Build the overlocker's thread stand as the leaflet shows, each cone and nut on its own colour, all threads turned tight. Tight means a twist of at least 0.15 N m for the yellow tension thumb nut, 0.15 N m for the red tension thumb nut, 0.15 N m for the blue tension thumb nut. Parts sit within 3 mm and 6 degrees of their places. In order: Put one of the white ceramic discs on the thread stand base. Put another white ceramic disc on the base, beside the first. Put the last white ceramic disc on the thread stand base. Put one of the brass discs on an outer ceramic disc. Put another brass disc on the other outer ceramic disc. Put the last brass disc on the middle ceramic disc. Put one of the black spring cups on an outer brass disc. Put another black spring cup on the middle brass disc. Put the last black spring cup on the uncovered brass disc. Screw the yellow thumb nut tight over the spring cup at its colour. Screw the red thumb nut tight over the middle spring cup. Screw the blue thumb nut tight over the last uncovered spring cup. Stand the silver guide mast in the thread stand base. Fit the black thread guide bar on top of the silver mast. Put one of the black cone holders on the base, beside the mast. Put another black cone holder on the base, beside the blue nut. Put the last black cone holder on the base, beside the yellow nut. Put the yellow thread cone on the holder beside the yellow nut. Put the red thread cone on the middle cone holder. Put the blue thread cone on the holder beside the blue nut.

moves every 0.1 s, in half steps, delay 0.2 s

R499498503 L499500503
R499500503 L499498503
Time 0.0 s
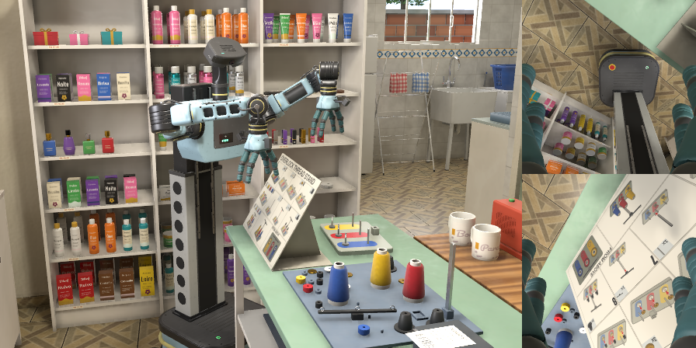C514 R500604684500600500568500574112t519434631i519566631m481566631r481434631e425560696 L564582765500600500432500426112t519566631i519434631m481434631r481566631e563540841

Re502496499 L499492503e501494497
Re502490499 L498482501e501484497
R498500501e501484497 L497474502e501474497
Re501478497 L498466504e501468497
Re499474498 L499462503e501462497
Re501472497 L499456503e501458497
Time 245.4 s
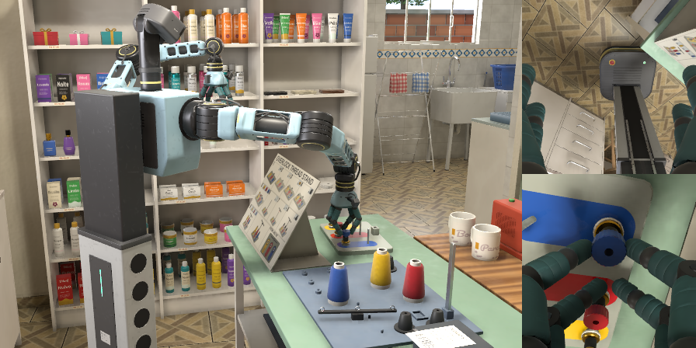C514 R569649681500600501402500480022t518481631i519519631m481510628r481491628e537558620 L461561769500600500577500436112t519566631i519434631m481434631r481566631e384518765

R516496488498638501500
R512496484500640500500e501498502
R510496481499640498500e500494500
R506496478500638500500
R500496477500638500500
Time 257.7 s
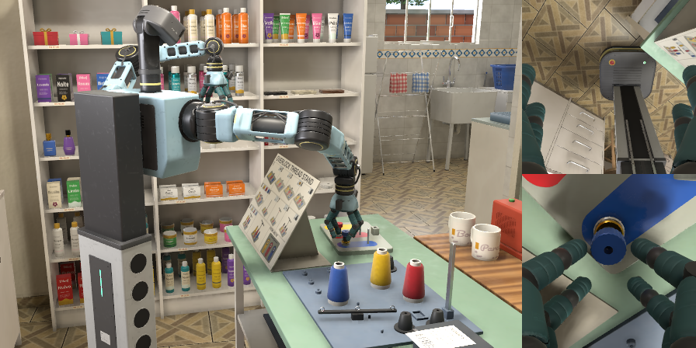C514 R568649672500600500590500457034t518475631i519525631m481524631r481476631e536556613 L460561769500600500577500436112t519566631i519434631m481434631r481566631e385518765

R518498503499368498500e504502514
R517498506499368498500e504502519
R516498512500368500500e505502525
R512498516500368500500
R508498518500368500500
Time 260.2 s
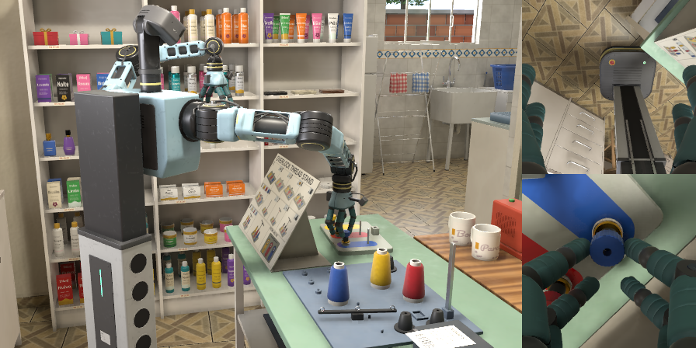C514 R566649679500600500436500423024t519479631i519519631m481518631r481484631e537558618 L461561769500600500577500436112t519566631i519434631m481434631r481566631e385518765

R500498504500528500500t500515494i500479491m500484493r500516493
R505496509500556500500t500518493i500475488m500484492r500516492
R510496510500592500500t500518493i500474488m500487494r500513493
R515496510500618500500i500473488e504498523
R517496506500634500500
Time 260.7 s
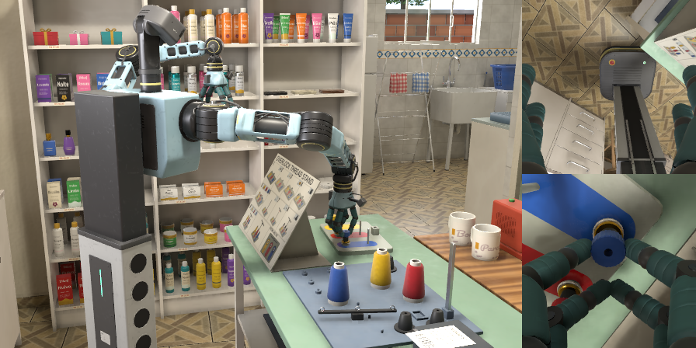C514 R567649680500600500420500439021t519481630i519518631m481507626r481495626e537558619 L461561769500600500577500436112t519566631i519434631m481434631r481566631e385518765

R520496502499638498500
R520496498499640498500
R518498492502640499500e502500508
R516498488502640499500e501494506
R513496483500640500500e501494502
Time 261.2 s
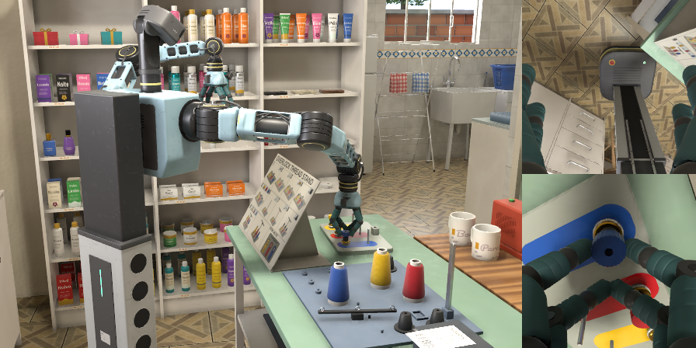C514 R571649681500600500404500529021t519482630i519518631m481507627r481495626e538558622 L461561769500600500577500436112t519566631i519434631m481434631r481566631e385518765

R510498481500640500500
R506498478500640500500
R500496477500640500500
R494498478500638500500
R491498480500638500500e497496483
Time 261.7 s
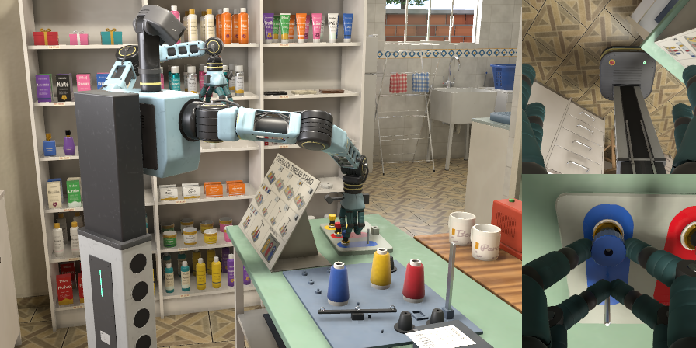C514 R574649677500600501495499600021t519481630i519518631m481507627r481495626e537558620 L460561769500600500577500436112t519566631i519434631m481434631r481566631e385518765

R486498480500640500500e498492485
R482498485500640500500e497494488
R480498489501640502500e497496488
R477498492501640502500e497498488
R477498497501634502500e498498492
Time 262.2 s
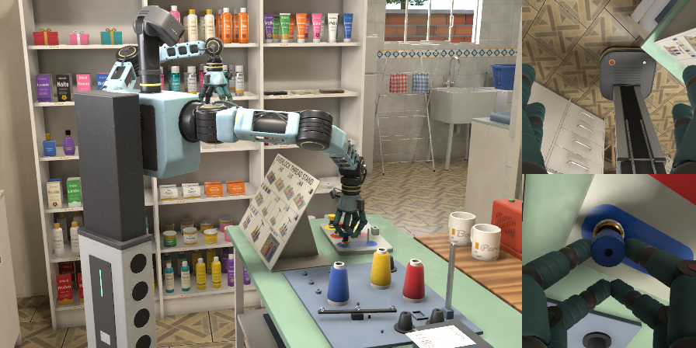C514 R572649673501600500587499549021t519481630i519518631m481507627r481495626e537557615 L460561769500600500577500436112t519566631i519434631m481434631r481566631e385518764

R479498500500612500500e499500494
R483498503500586500500e500496500
R486496504500570500500
R489496504501566502500
R489498504501564502500
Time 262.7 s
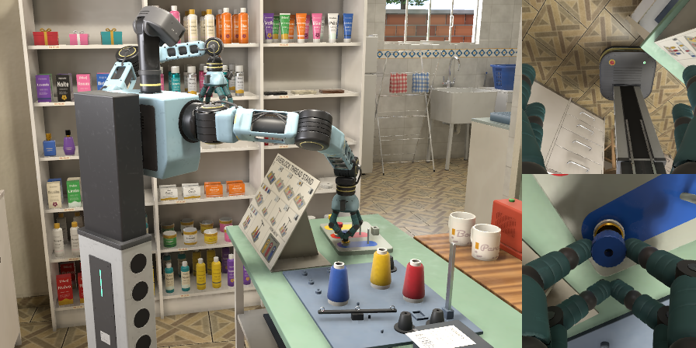C514 R568650672501600500593499463021t519481630i519518631m481507627r481495626e536557613 L460561769500600500577500436112t519566631i519434631m481434631r481566631e385519764

R490498506500564500500
R490498506500564500500
R491498508500564500500
R491498508500564500500i501473487
R492496507500558500500
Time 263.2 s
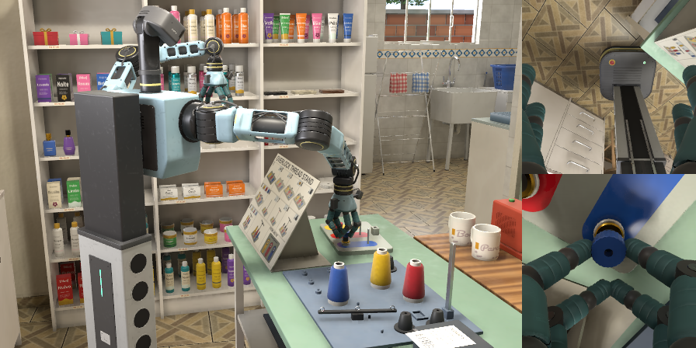C514 R566650674500600500563500422021t518481630i519518631m481507627r481495626e536557613 L460561769500600500577500436112t519566631i519434631m481434631r481566631e385518764

R494496506500540500500
hold
hold
hold
R496498500502502499500
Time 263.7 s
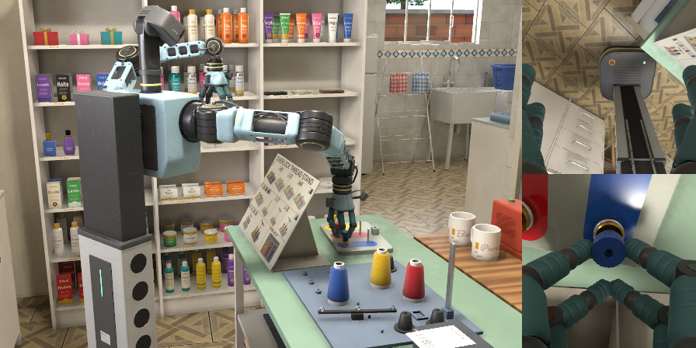C514 R566649675500600500535500406021t518481630i519518631m481507627r481495626e536557614 L461561769500600500577500436112t519566631i519434631m481434631r481566631e385518764

R496496500502512499500
R494496501500526500500e502496508
R493496504500534500500
R493496504500534500500
R495496503502524499500
hold
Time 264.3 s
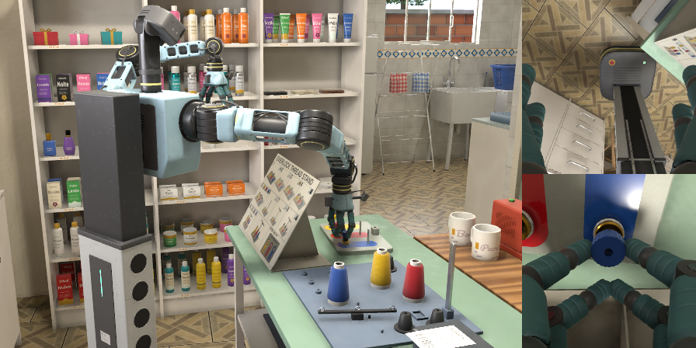C514 R565649675500600500523500403021t518481630i519518631m481507627r481495626e537556615 L461561769500600500577500436112t519566631i519434631m481434631r481566631e385518765

hold
R496496500500502500500
hold
Rt500513496i501479491m500491496r500509496
Rt500504499i500492498m500497499r500503499
Rt500499500i500501500m500501500r500499500
Rt500497500i500503500m500503500r500497500
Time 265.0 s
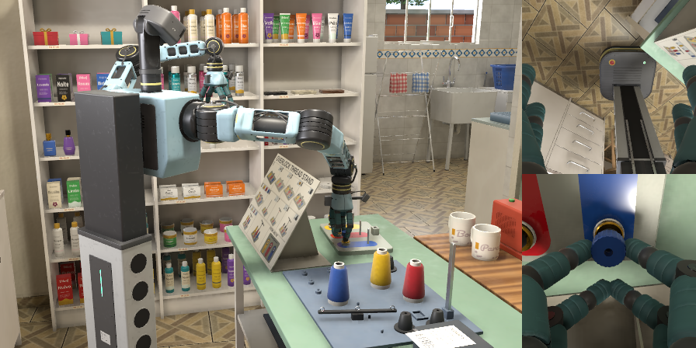C514 R565649676500600500513500401021t518481631i519518631m481507627r481495626e537557615 L461561769500600500577500436112t519566631i519434631m481434631r481566631e385518765

Rt500495500i500505500m500505500r500495500
Rt501493499i500506499m500511502r500487502
Rt501497500i500504499m500513503r500485503
Ri500502500m500511503r500487503
Rm500508502r500492502
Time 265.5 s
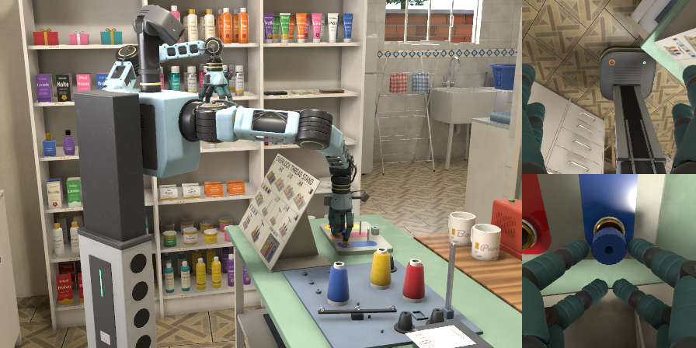C514 R565649676500600500513500401032t518475631i519523631m481512627r481489627e537556615 L460561769500600500577500436112t519566631i519434631m481434631r481566631e385518765

Rr500495501
Rm500503501r500497501
hold
hold
R497486499
R497472499
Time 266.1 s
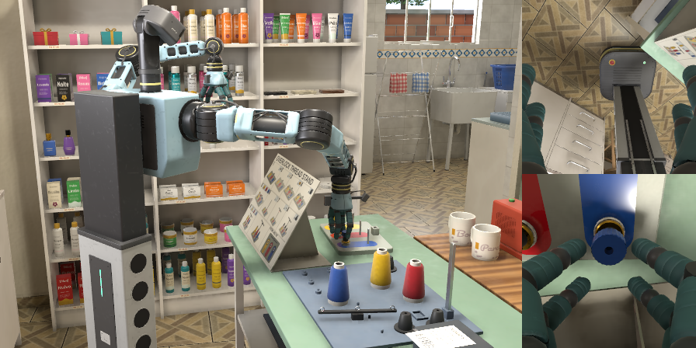C514 R565649676500600500513500401035t519475631i519526631m481525631r481475631e537556615 L460561769500600500577500436112t519566631i519434631m481434631r481566631e385518765

R497454499
R497444499
R496446498
R497456499
R497472499
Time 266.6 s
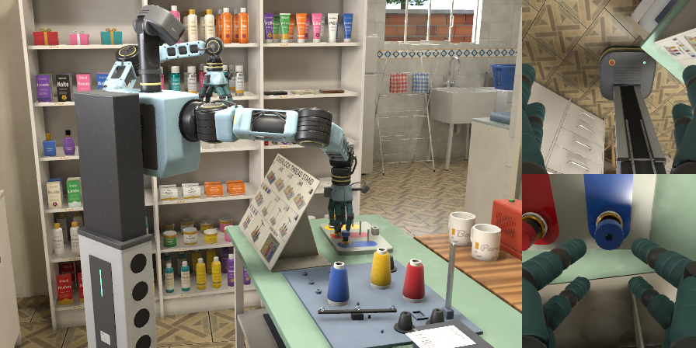C514 R565641676501600500512500401035t519475631i519526631m481525631r481475631e536555612 L460561769500600500577500436112t519566631i519434631m481434631r481566631e385518765

hold
hold
hold
B499499501
B495493510
B488481526
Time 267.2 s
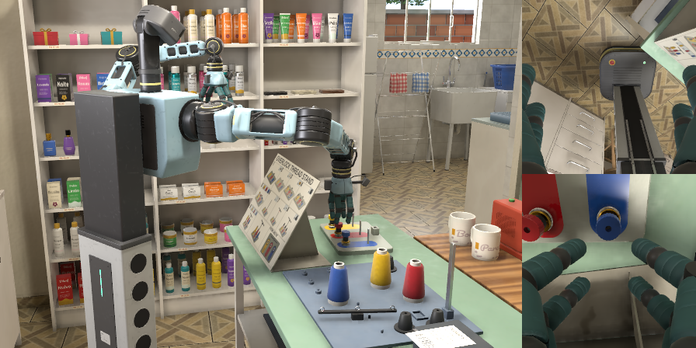C514 R565637676500600500513500401035t519475631i519526631m481525631r481475631e535554610 L461561769500600500577500436112t519566631i519434631m481434631r481566631e385518765

B480468543
B474459555
B472456560
B473457558
B477463550
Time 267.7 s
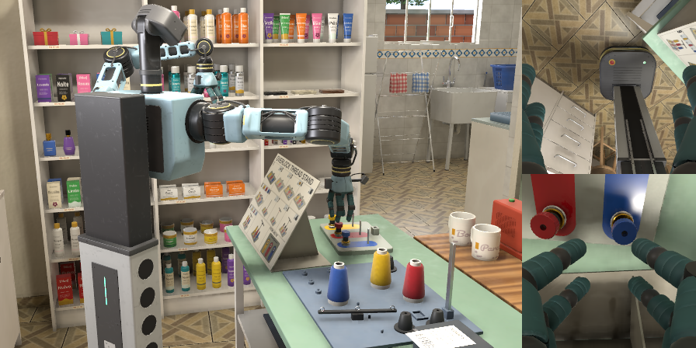C514 R566636680500600500524500403035t519475631i519526631m481525631r481475631e545554610 L451561761500600499584500446112t519566631i519434631m481434631r481566631e376518746

B483474537
B492487519
hold
hold
hold
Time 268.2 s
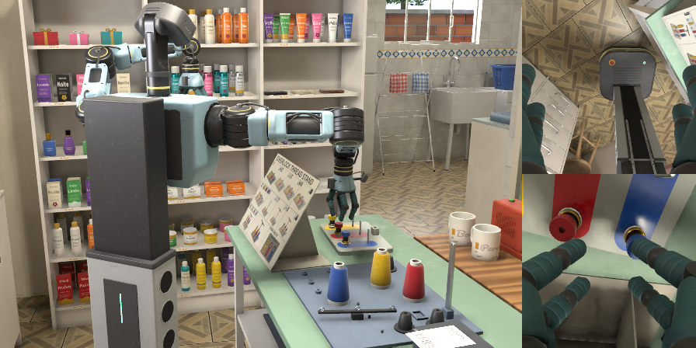C514 R567637684500600500539500408035t519475631i519526631m481525631r481475631e557554614 L441560745500600500592500460112t519566631i519434631m481434631r481566631e369518720

hold
hold
hold
hold
hold
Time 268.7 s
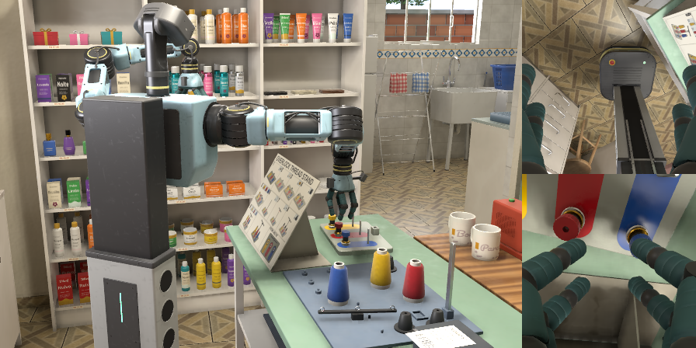C514 R567637685500600500540500408035t519475631i519526631m481525631r481475631e557554614 L441561746500600500592500460112t519566631i519434631m481434631r481566631e369518721

hold
hold
hold
R505488481500496500500t500505500i500495500m500495500r500505500
R512478461500492500500
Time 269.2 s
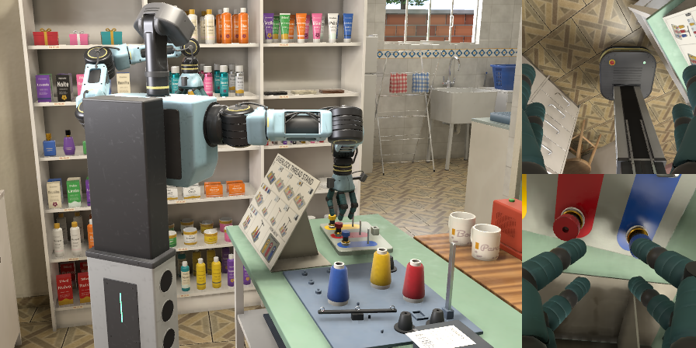C514 R567637685500600500540500408035t519475631i519526631m481525631r481475631e557554614 L441561746500600500592500460112t519566631i519434631m481434631r481566631e369518721

R523468429500484500500t500502500i500498500m500498500r500502500
R536466403500478500500t500504499i500492498m500493498r500507498
R542468385500472500500t499500500i500499500m500499500r500501500
R546470379500468500500t500506499i500491498m500491498r500509498
R545470377497464499500t500500501i500502501m500502501r500498501
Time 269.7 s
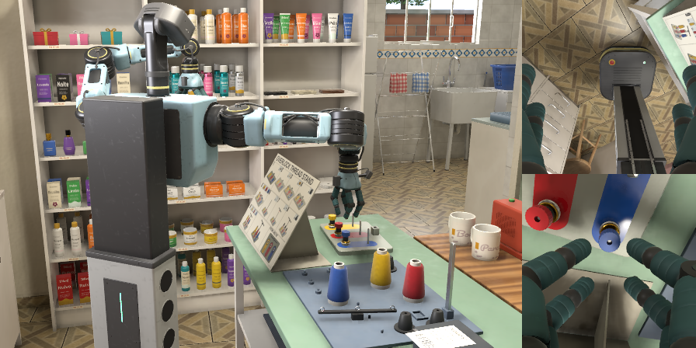C514 R571632674500600501547501412026t519479631i519521631m481521631r481479631e555555602 L441561746500600499592500460112t519566631i519434631m481434631r481566631e369518721

R545470377497462499500m500502501r500498501
R545470377497460499500i500504501e453520419
R545470377497458499500e452524429
R545470377497456499500
R545470377497456499500
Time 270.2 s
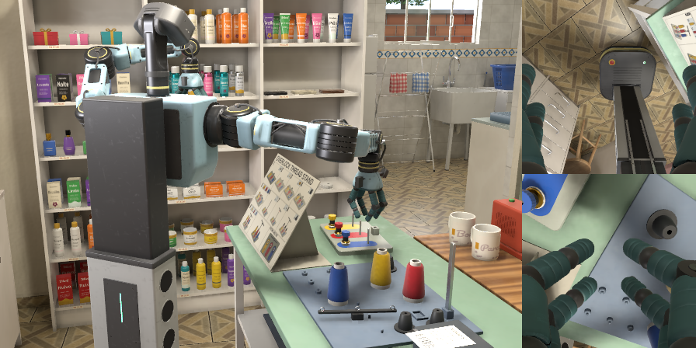C514 R582625647500600501570501429023t519481631i519519631m481519631r481481631e546559579 L441561746500600500592500460112t519566631i519434631m481434631r481566631e369518721

R545470377497456499500
R546470376498456501500
R546470376497454499500
R546468376497454499500e476504479
R545468377497456499500
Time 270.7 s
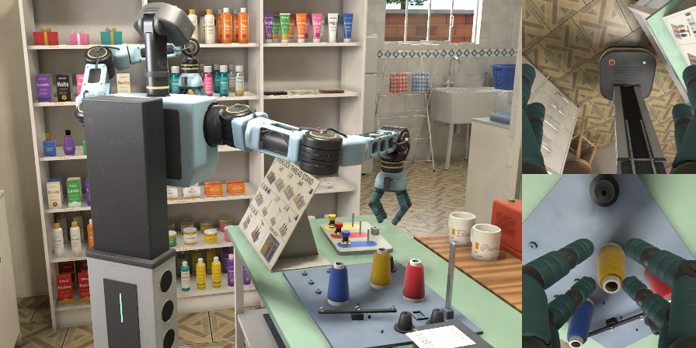C514 R592619619500600501590500457023t519480631i519520631m481520631r481480631e535562566 L441561746500600500592500460112t519566631i519434631m481434631r481566631e369518721

R545468377497458499500
R545470377497458499500
R545470377497460499500
R545470377497462499500
R545470377497466499500
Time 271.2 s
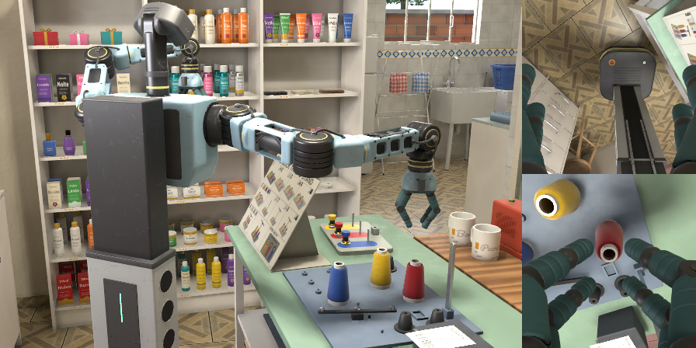C514 R603612591500600501599500490023t519480631i519520631m481520631r481480631e531561563 L441561746500600500592500460112t519566631i519434631m481434631r481566631e369518721

R545476377499468498500
R543486383498472497500
R532506412496480498500
R519520445496488498500
R507518473
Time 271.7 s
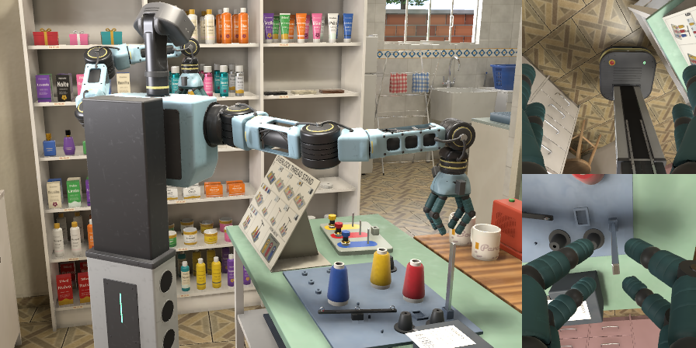C514 R613606563499600502599500517023t519480631i519520631m481520631r481480631e537557567 L441561746500600500592500460112t519566631i519434631m481434631r481566631e369518721

hold
R498500497497498499500
hold
hold
R497510499
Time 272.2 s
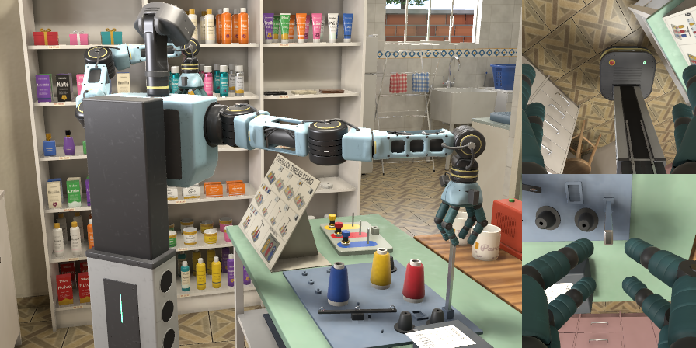C514 R616609556500600500597500522023t519480631i519520631m481520631r481480631e541557571 L441561746500600500592500460112t519566631i519434631m481434631r481566631e369518721

R497520499
R497530499
R497530499
R497528499
R497522499
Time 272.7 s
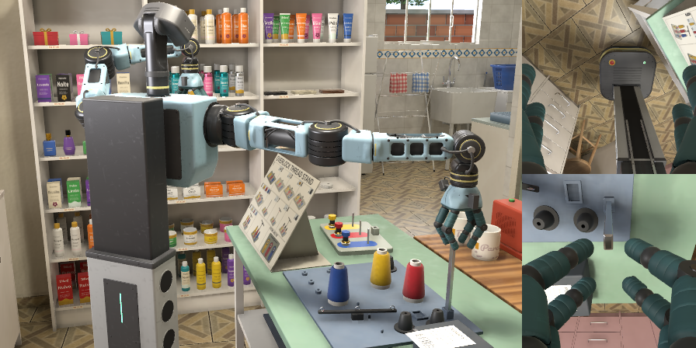C514 R616613556500600500597500523023t519480631i519520631m481520631r481480631e541558572 L441561746500600500592500460112t519566631i519434631m481434631r481566631e369518721

R497516499
R497512499
hold
hold
hold
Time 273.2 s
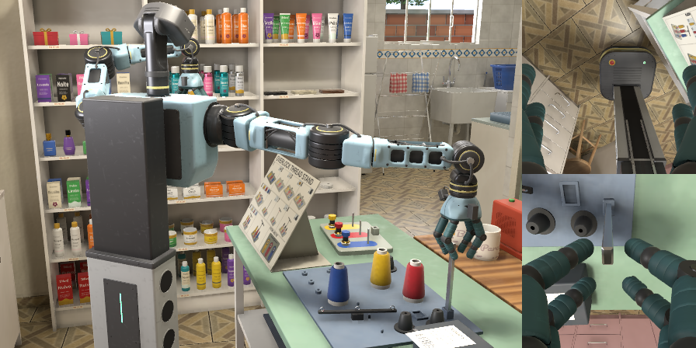C514 R616618556500600500597500523023t519480631i519520631m481520631r481480631e541559572 L441561746500600500592500460112t519566631i519434631m481434631r481566631e369518721

Rt500506500i500495500m500495500r500505500
hold
Rt500506500i500495500m500495500r500505500
Rt500506500i500495500m500495500r500505500
Rt500506500i500495500m500495500r500505500
Rt500506500i500495500m500495500r500505500
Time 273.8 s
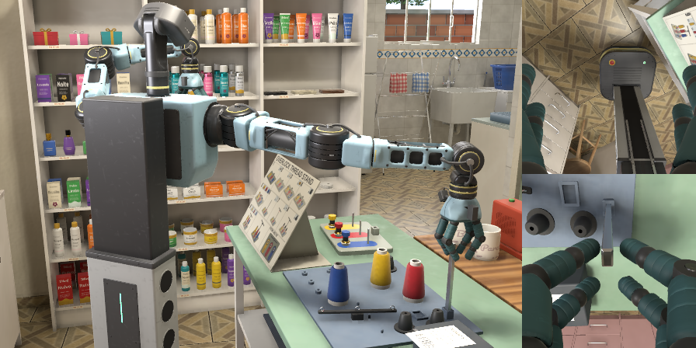C514 R616619556500600500597500523014t519486631i519516631m481515631r481485631e541560572 L441561746500600500592500460112t519566631i519434631m481434631r481566631e369518721

Rt500506500i500495500m500495500r500505500
Rt500501500i500500499m500495500r500505500
Rt500500499m500495500r500505500
Rt500505498i500493498m500497499r500503499
Rt500510496i500486495m500491495r500509495
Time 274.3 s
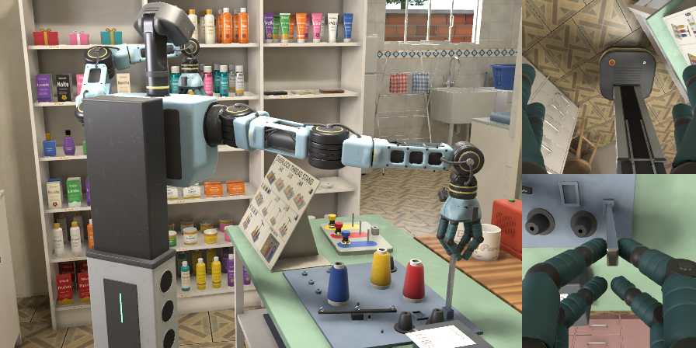C514 R616618556500600500597500523005t519492632i519513632m481508631r481492631e541560572 L441561746500600500592500460112t519566631i519434631m481434631r481566631e369518721

Rt500515494i500479491m500484491r500516491
Rt500515493i500478489m500483490r500517490
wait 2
R497488499
R496476500
R496470505
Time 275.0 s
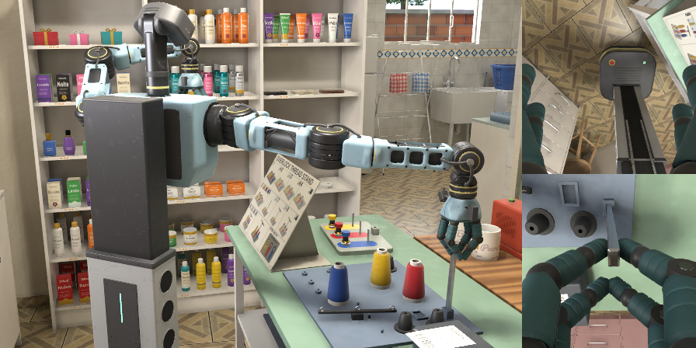C514 R616619556500600500597500523002t519494631i519512631m481505630r481495630e541560572 L441561746500600500592500460112t519566631i519434631m481434631r481566631e369518721

R496468514
R500472539
R501474566
R502478596500502500500
R503482616
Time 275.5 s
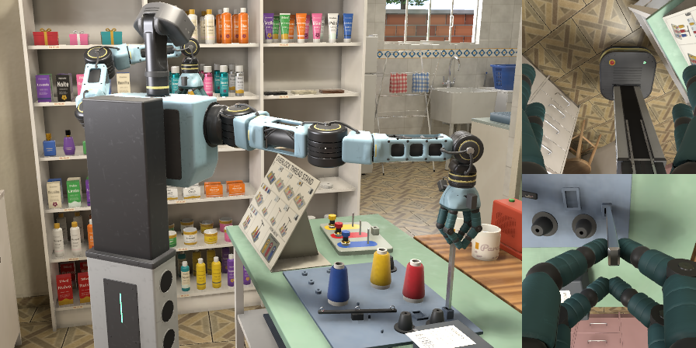C514 R616612561500600500597500523002t519494631i519512631m481505630r481495630e540558571 L441561746500600500592500460112t519566631i519434631m481434631r481566631e369518721

R502488628502502499500
R502490631
R501490629503504501500e523502533
R501490629e528504541
R499490630e531498546
